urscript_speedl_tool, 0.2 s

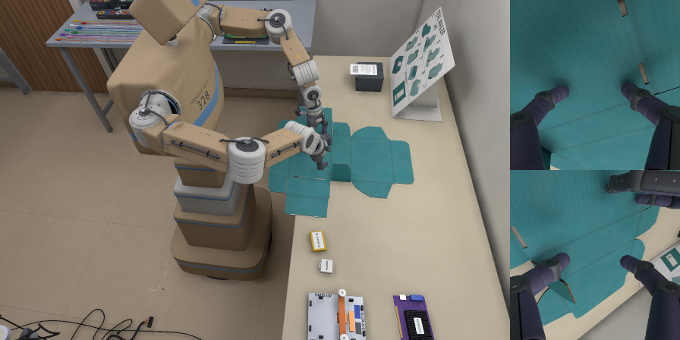R 180 941 814, 39 80 46, 25 -57 78, 57, tips 0 -37 146, 0 37 147. L 169 1003 934, 17 98 -13, 58 1 82, 59, tips 0 38 146, 0 -38 146. Base. Camera 1822, -7 78 63, 100 9 0

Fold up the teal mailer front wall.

speedl(in_tool([0.168, -0.040, -0.062, -0.09, 0.16, 0.45]), a=5) # right
rq_move(138) # right
set_thumb([0.000, 0.000, 0.000]) # right
set_index([0.000, 0.000, 0.000]) # right
speedl(in_tool([0.000, -0.002, -0.001, 0.00, 0.00, 0.00]), a=5) # left
rq_move(166) # left
set_thumb([0.000, 0.000, 0.000]) # left
set_index([0.000, 0.000, 0.000]) # left
set_base([0.000, 0.000, 0.00])
